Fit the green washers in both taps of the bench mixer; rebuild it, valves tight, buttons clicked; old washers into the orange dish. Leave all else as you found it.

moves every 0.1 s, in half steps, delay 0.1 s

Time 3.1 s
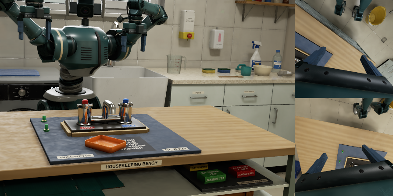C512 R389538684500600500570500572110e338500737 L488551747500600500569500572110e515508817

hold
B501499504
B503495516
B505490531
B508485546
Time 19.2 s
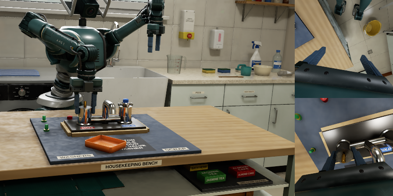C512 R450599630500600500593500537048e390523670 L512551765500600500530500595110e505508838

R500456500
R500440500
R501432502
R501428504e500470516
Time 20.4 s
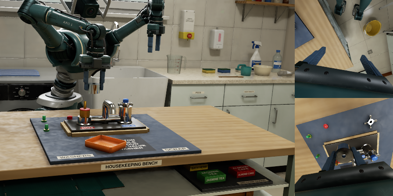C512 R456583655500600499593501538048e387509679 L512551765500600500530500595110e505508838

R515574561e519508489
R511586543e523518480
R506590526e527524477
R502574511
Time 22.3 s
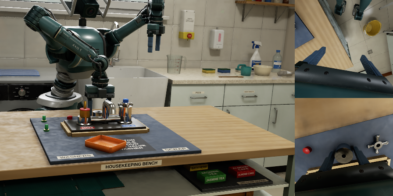C512 R459611668500600500593500538060e395517672 L512551765500600500530500595110e505508838

R500480500
R500454497500504500500
R499426490500530500500
R495410478500564500500
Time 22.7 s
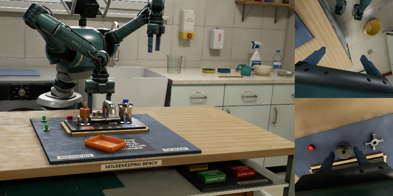C512 R459602667500600500596500529060e392513675 L512551765500600500530500595110e505508838

R489414454500584500500e487452534
R483432428500588500500e497464527
R480450409500586500500e505480515
R478460400500582500500e512490505
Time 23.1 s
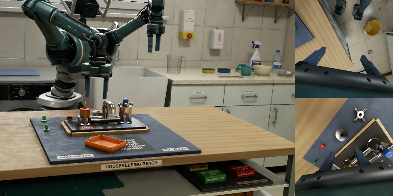C512 R455587653500600500594500466060e390505681 L512551765500600500530500595110e505508838

R477464399500582500500e520494499
R477470399500584500500e529500494
R482506421498586501500
R490552451498586501500
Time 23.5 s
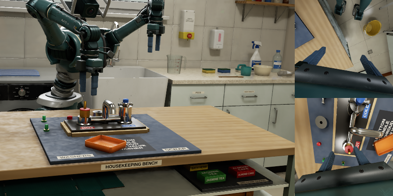C512 R451583633500600501555501417060e396505680 L512551765500600500530500595110e505508838

R496574477497574500500
R498572491497560500500
R499556498499538498500e522508492
R500540500e515508493
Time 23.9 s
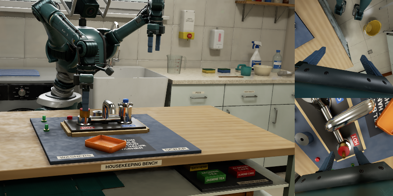C512 R450597630500600500513500401060e402508677 L512551765500600500530500595110e505508838

R501522502500502500500e506506495
hold
R500500500
hold
R500500500500500500460
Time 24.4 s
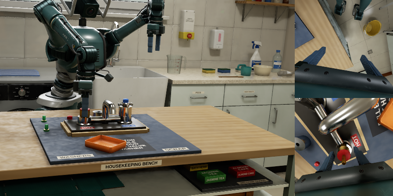C512 R450600630500600500512500401060e403509676 L512551765500600500530500595110e505508838

R500500500500500500460
R500500500500500500460
R500500500500500500460
R500500500500500500460
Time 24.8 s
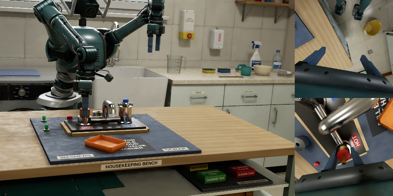C512 R450600630500600500512500401037e403509676 L512551765500600500530500595110e505508838

hold
hold
R500500500498486501500
R500500500498472501500
R500500500500456500500
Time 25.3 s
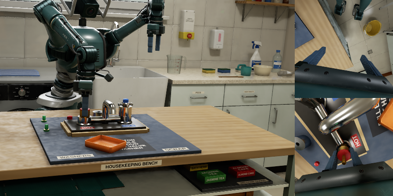C512 R450600630500600500518500402037e402510676 L512551765500600500530500595110e505508838

R500500500500442500500
R500500500500430500500
R500500500500420500500e479518491
R500502500500410500500
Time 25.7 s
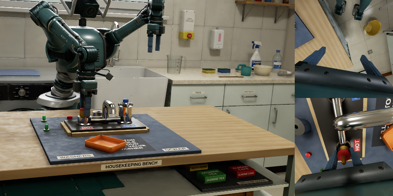C512 R450600630500600500559500419037e397513674 L512551765500600500530500595110e505508838

R500502500500400500500
R500502500500394500500e478528490
R500502500501392502500
R500502500501392502500e484528490
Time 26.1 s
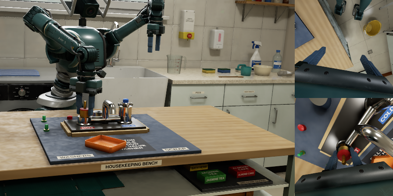C512 R450600630500600499598500482037e392519672 L512551765500600500530500595110e505508838

R500502500501392502500
R500502500501392502500e488526492
R500502500501392502500
R501502502501392502500e492522494
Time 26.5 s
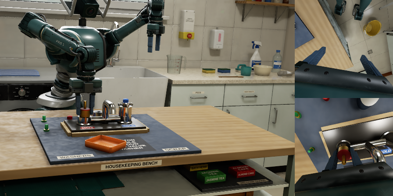C512 R450600630501600500581500558037e389525670 L512551765500600500530500595110e505508838

R503502500501392502500
R503504500500392500500
R503504500500392500500e493520495
R501504502500392500500
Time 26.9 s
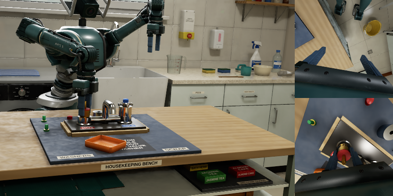C512 R450599630500600500514500599037e387530669 L512551765500600500530500595110e505508838

R503504503500392500500
R503504503500392500500e496518495
R503504503502392499500
R503504503503392500500e497516497
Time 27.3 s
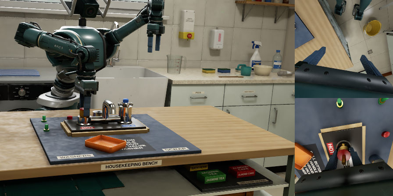C512 R450599629500600500438500579037e386534668 L512551765500600500530500595110e505508838

R503504503501392502500
R501504504503392500500
R501504504503396500500e499510498
R501504504501428502500
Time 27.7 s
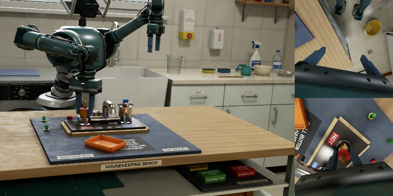C512 R450599629500600500401500510037e385536667 L512551765500600500530500595110e505508838

R501504504501470502500
hold
hold
R500500500500500500500
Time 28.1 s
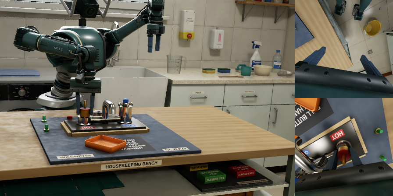C512 R450599629500600499401500487037e385537667 L512551765500600500530500595110e505508838

hold
hold
hold
R500500500500500500510
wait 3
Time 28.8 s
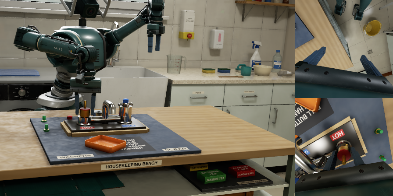C512 R450599629500600499401500487047e385536667 L512551765500600500530500595110e505508838

R501500502500512500500
R500502503501550502500
R500504503501586502500
R500504503500602500500
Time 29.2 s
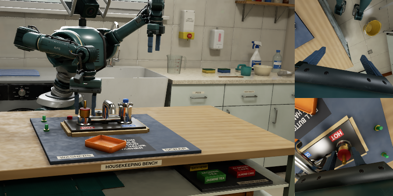C512 R450599630500600500401500512047e386536667 L512551765500600500530500595110e505508838

R500500500500604500500e503484503
R500500500500604500500
R500500500498606501500
R500500500500606500500e505482503
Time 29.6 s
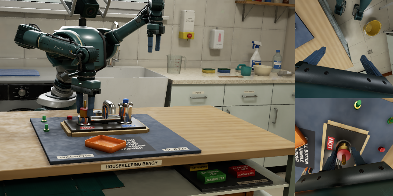C512 R450600630500600500438500578047e386533668 L512551765500600500530500595110e505508838

R500498500500604500500
R500500500500604500500
R500500500500606500500e507480505
R500500500500606500500
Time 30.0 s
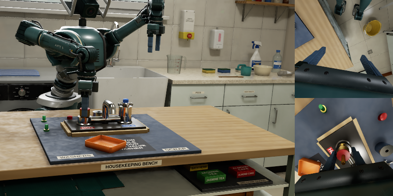C512 R450600630500600500512500599047e388529669 L512551765500600500530500595110e505508838

R500500500498604501500
R500500500500604500500e510478505
R500500500499604498500
R500498500500606500500
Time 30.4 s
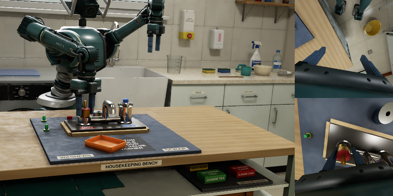C512 R450600630500600500578500562047e389524670 L512551765500600500530500595110e505508838

R500498500500606500500e515474508
R500500497500604500500
R500500500500604500500
R500500500499604498500e519470510
